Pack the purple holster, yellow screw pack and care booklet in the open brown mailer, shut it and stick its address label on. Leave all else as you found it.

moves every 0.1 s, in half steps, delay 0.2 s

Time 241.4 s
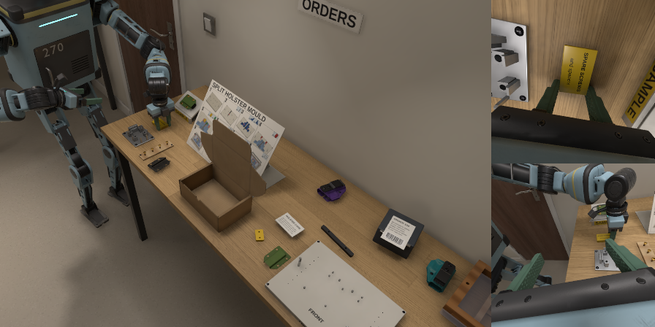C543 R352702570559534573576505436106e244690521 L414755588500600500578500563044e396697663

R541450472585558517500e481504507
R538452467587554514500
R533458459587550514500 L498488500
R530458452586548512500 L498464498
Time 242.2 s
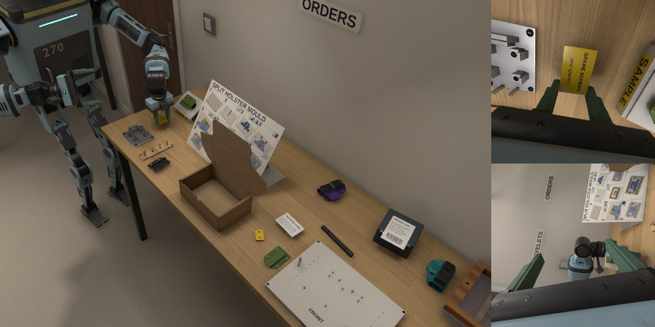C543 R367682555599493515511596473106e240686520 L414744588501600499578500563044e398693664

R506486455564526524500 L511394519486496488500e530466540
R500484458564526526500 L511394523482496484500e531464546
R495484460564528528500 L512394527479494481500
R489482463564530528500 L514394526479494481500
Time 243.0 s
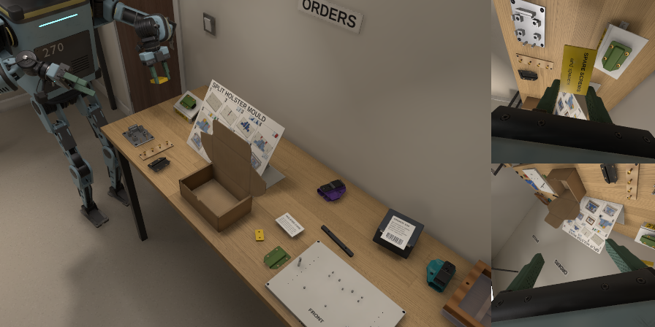C543 R366675536590538480487569571106e247670515 L418697597525593474574499568044e409679680

R448480477571564535500 L503462510491498493500e509468521
R445480479567572535500 L503486504
R449478485555568531500
R458484490540554525500
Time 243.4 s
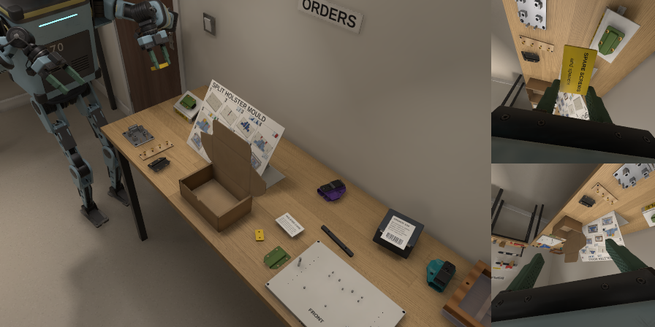C543 R357671531570567475509526596106e253661514 L420685601532588466572500570044e412672687

R473490494524536515500
R490496497509516507500
hold
hold
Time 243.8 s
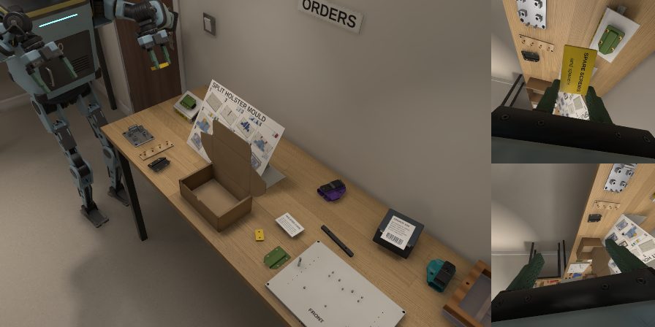C543 R348667528545586477547500588106e260655514 L420684601533588466572500570044e412671687

hold
hold
B500498502
B501496504
B501494506
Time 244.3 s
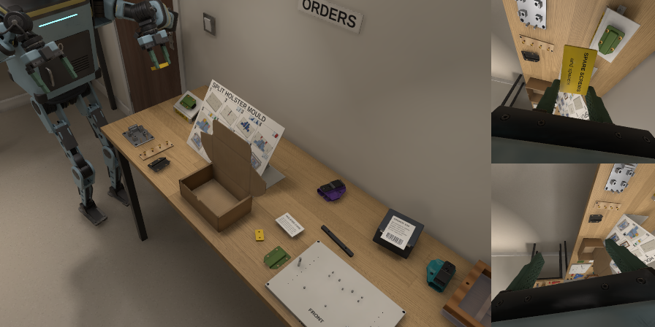C543 R348667528544587476547500588106e261655514 L420684601533588466572500570044e412671687

B501492508
B501490511
B502488513
B502487514
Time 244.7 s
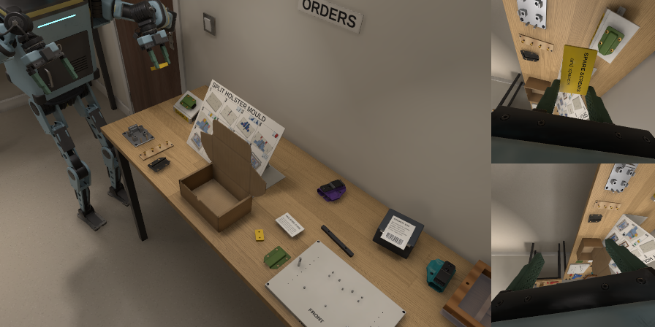C543 R349667527544587477545500589106e262655512 L419684601533588467570500571044e410671687

B502485515
B502483518
B503481520
B503480521
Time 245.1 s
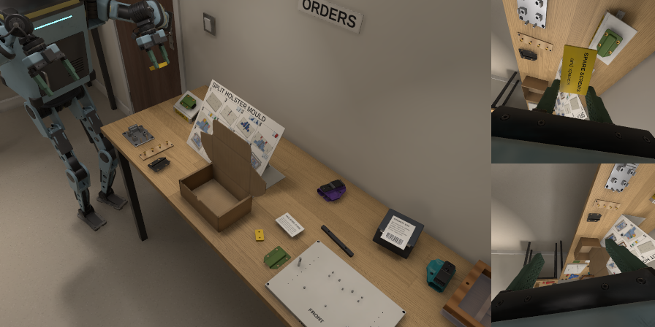C543 R352667524545587479541500591106e265655506 L418684601535588468567500574044e405671687

B503478523
B504477525
B504475527
B504473528
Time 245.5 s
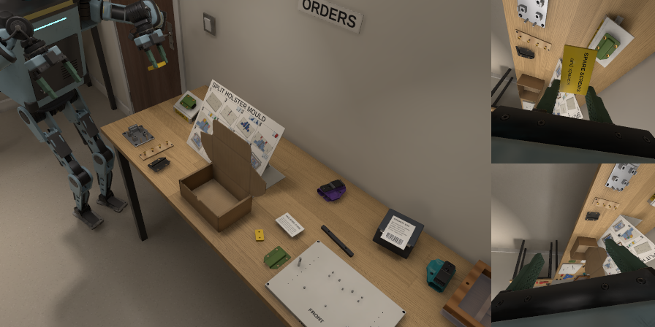C543 R355667521547587482535500594106e270655497 L417684602537588471562500579044e398671687

B504472529
B505471531
B505470532
B505468533
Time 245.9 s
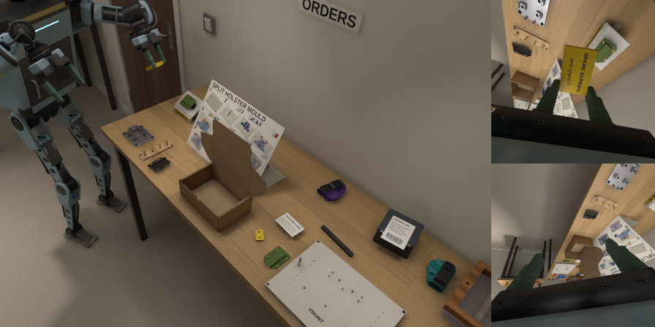C543 R360667517548587486527500596106e278655485 L415684603539588474555500583044e389671686

B505467535
B506466536
B506465537
B506464538
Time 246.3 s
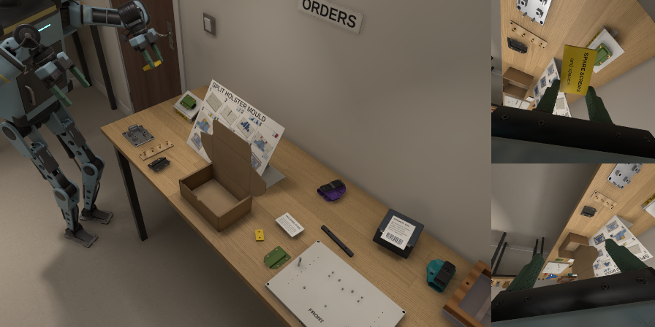C543 R368667512549587492516500599106e288655472 L412684604542588478545500589044e378671684

B506464539
B506463539
B506462540
B507462541
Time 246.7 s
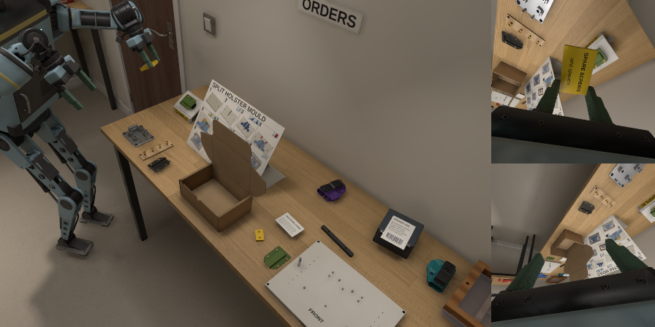C543 R376667508550587498504500600106e302655459 L410684605544588484534500594044e367671680

B507461541
B507461541
B506460542
B506460542
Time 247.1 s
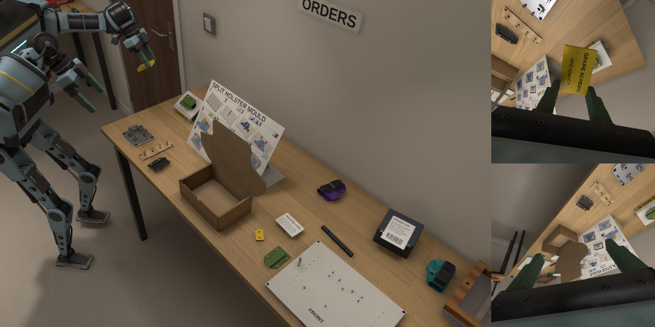C543 R386667505550587504491500600106e318655447 L407684605546588489522500597044e354671674

B507460542
B507461542
B507461542
B507461542
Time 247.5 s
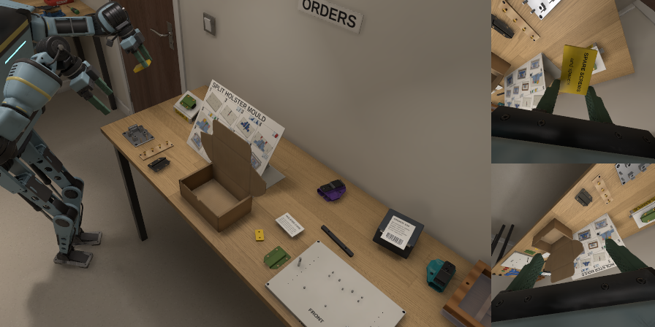C543 R395667503549587510479500598106e336655437 L403684605547588495509500600044e343671667

B507460542
B506461541
B506462540
B506462540
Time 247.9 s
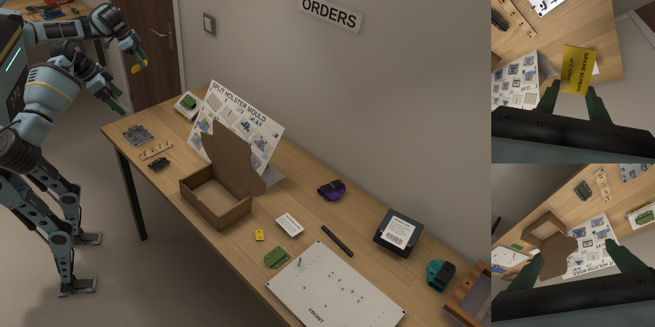C543 R406667502547587517466500594106e355655429 L400684604547588501496500600044e332671658

B506462540
B506464539
B506465537
B506465536
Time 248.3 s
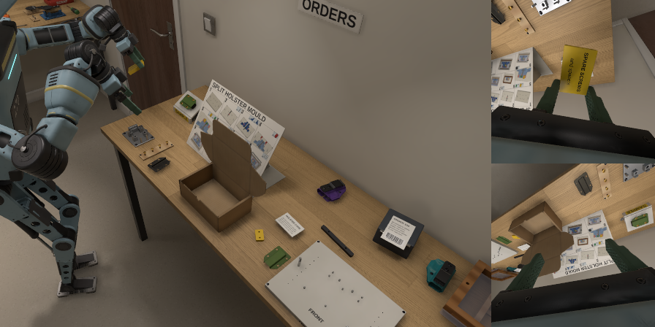C543 R415667503545587522455500589106e374655424 L397684603547588507484500599044e323671648

B506466536
B506467535
B505468534
B505470532
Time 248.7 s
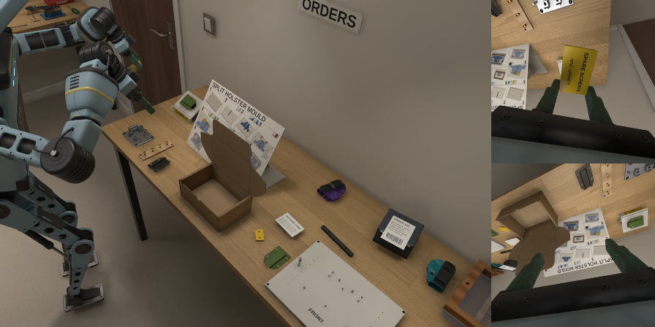C543 R424667504542587527445500583106e393655421 L395684602545588512473500596044e316671638

B504471531
B504472529
R500500500 B504473528
B504475526
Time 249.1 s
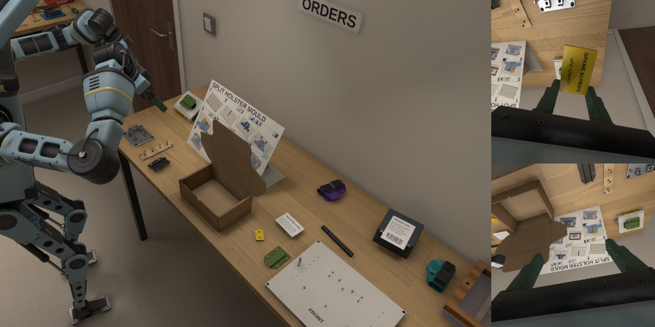C543 R431667507539587531437500578106e409655421 L393684601544588517464500593044e311671629

B504477525
B503479523
B503480521
B503481520
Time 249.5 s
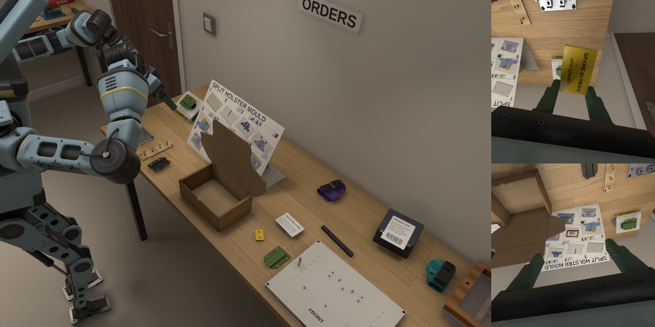C543 R438667509536587534431500572106e422655422 L391684600542588520456500590044e307671621

B503483518
B502485516
B502487514
B501489512
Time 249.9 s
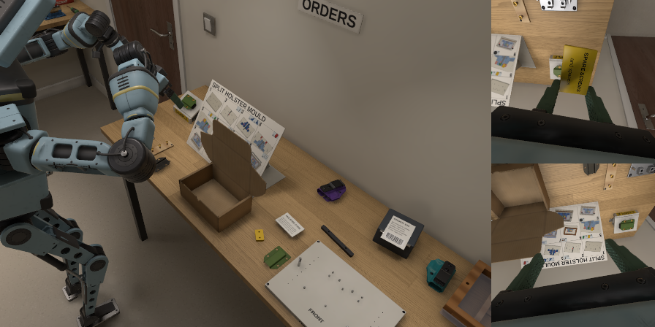C543 R442667511534587536427500568106e432655423 L390684599541588523451500587044e305671614

B501491510
B501492508
B501494506
B501496504
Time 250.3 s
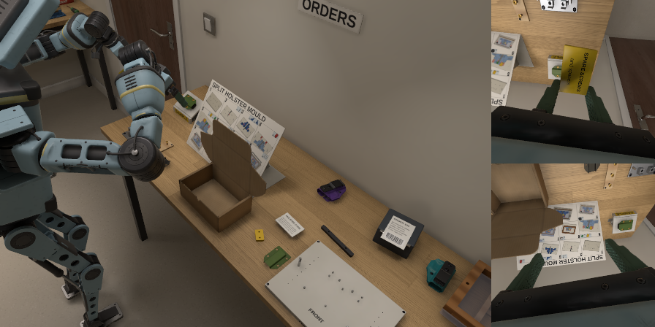C543 R444667512533587538424500566106e437655424 L389684598540588524448500585044e303671611

hold
B500499500
B500497500
B502494501
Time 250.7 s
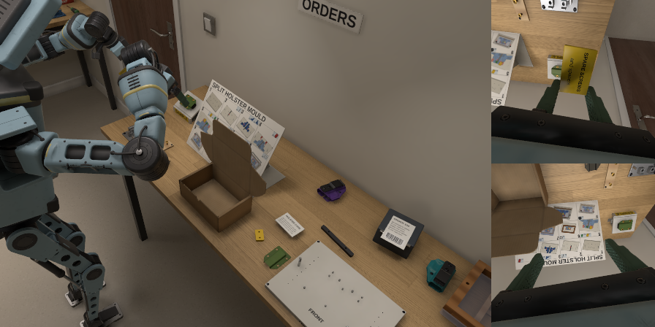C543 R445667513533587538424500565106e440655425 L389684598540588525447500585044e303671609

B503491502
B504488502
B504486503
B505483503
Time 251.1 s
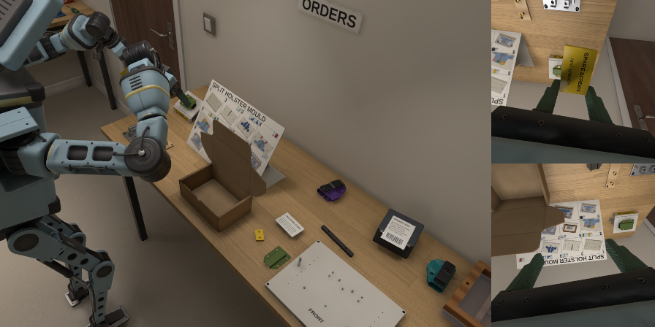C543 R446667512533587538424500565106e442655423 L391684597540588525447500585044e305671608

B506480503
B507478504
B508476505
B509474505
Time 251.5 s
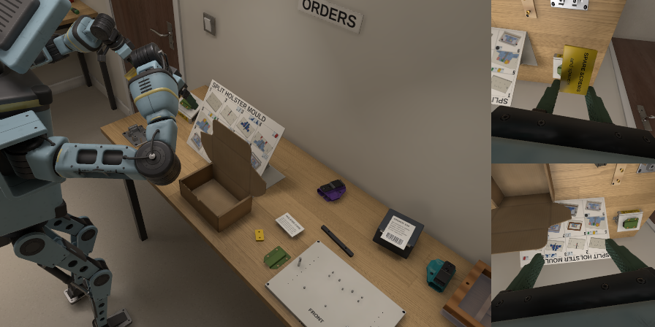C543 R452666509532587538423501564106e449655420 L396684594540588525446500584044e310671603

B509472505
B509470505
B510468506
B511466506
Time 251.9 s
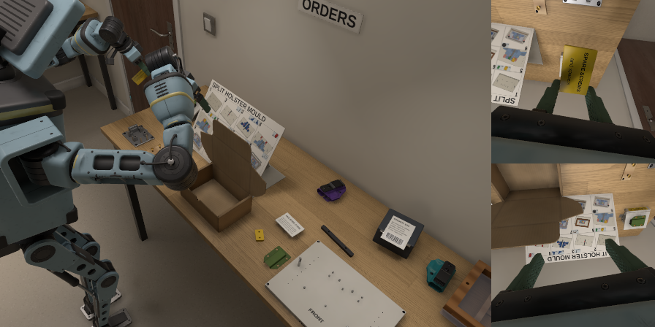C543 R464667504532587539422500563106e460655416 L406684588539588526445500583044e318671597

B511465506
B512464506
B512463507
B512462507
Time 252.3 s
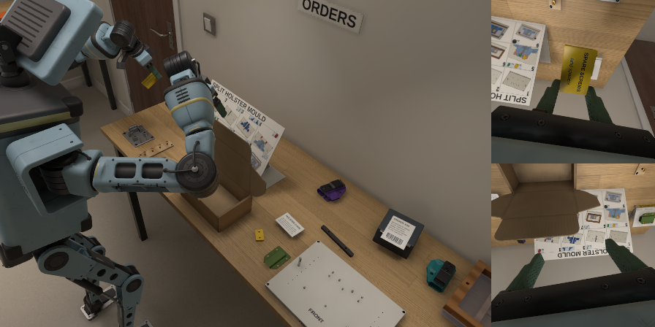C543 R477667498531587539421500561106e474655410 L418684581539588526443500582044e329671589

B512461507
B512461507
B512461507
B513462507
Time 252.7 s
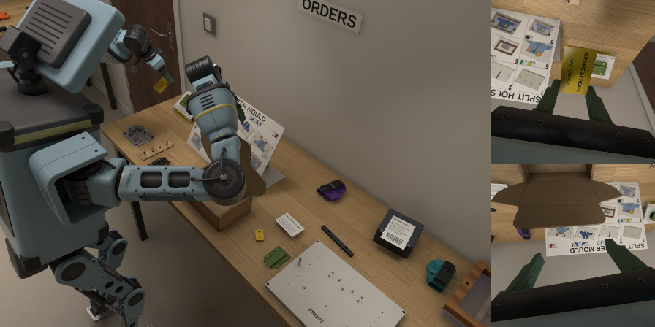C543 R492667492530587540420500559106e490655404 L430684574538588527442500581044e342671580

B513462507
B512462507
B512462506
B512463506
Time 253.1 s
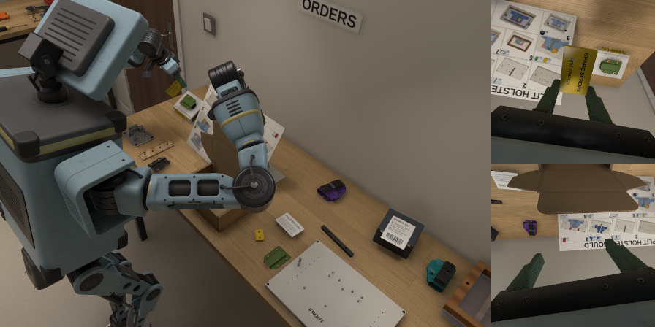C543 R507667486529587541418500558106e507655399 L444684567538588528440500580044e355671571

B511465506
B510466506
B510467506
B510469506
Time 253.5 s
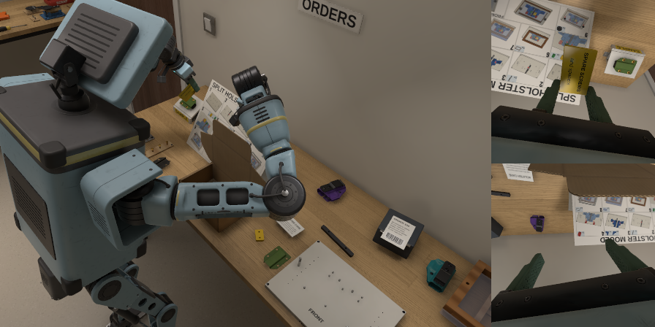C543 R519667481528587541417500556106e523655393 L455684561537588529439500579044e368671562

B510471505
B509473505
B508475505
B507478504
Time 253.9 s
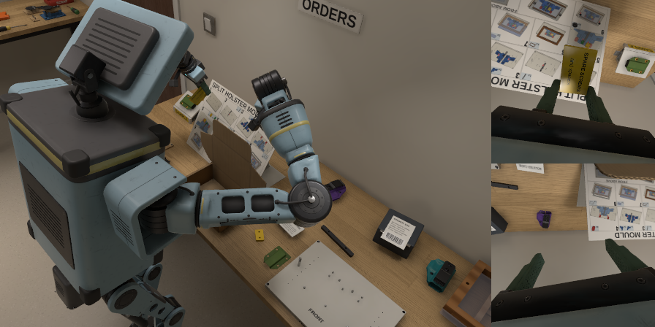C543 R533667477528587542416500555106e537655389 L467684555537588530437500578044e379671555

B506480503
B505482503
B505485503
B504488502
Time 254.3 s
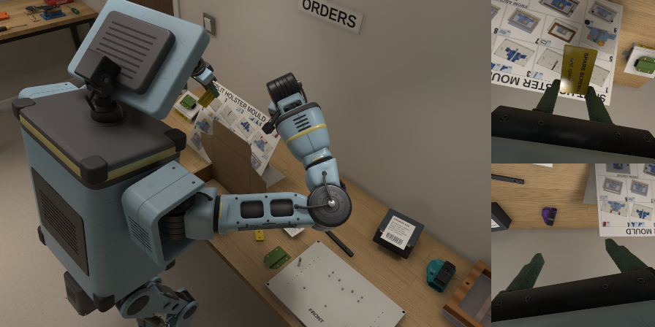C543 R541667474527587542416500554106e547655386 L475684551536588530436500577044e387671551

B503490502
B502493501
B501496501
hold
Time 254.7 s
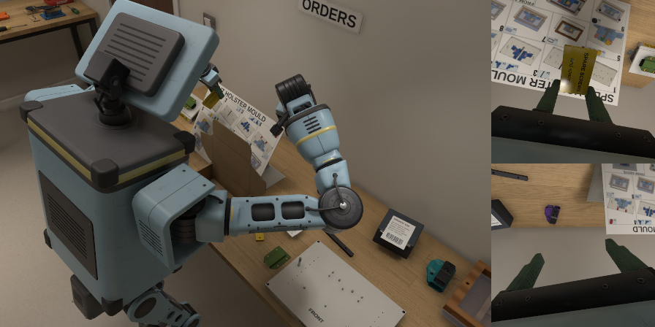C543 R546667473527587542415500553106e553655385 L479684549536588530436500576044e391671548

hold
hold
hold
hold
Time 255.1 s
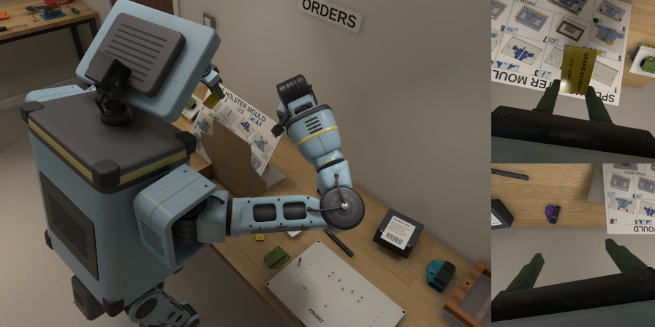C543 R546667472527587542415500553106e554655385 L479684549536588530435500576044e392671547

R510518503498504502500
R521538507495510507500
R536560513491516511500
R547576518488520514500
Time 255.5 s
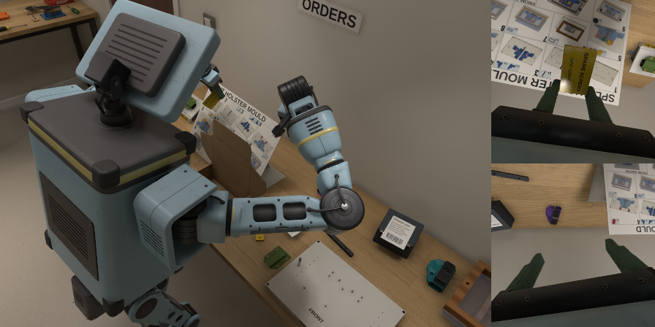C543 R548669473526587541416500555106e554656385 L479684549536588530435500576044e392671547

R549586520488520514500
R551588519488522514500
R551588517488522516500
R551586519488522516500
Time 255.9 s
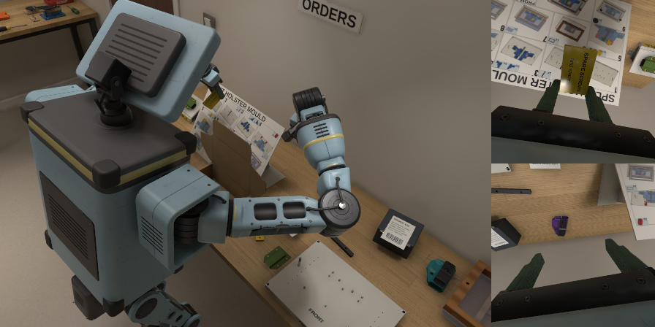C543 R558687477522593529426497567106e554662388 L479684549536588530435500576044e392671547

R549586520488522514500e493520537
R549586520488522514500
R551586519488522514500
R549586520488522514500
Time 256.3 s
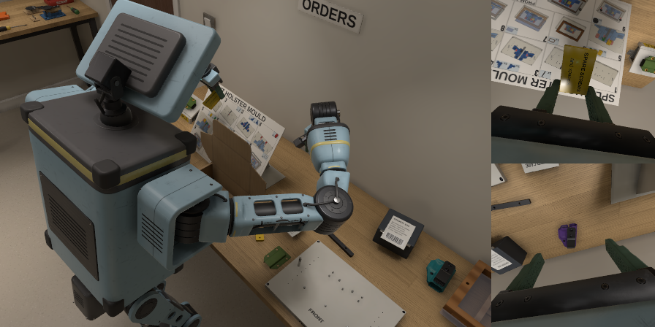C543 R569706481515598516439496579106e553668395 L479684549536588530435500576044e392671547

R547578518488520514500
R545572518490518514500
R537560517491516509500
R526546513493512507500
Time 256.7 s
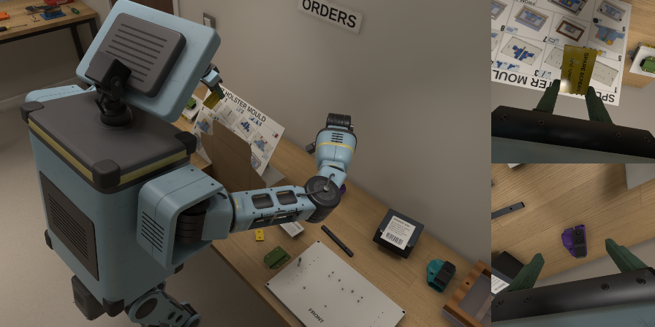C543 R579725485504600505452498588106e549673408 L479684549536588530435500576044e392671547

R517524508496508503500
hold
hold
R500500500
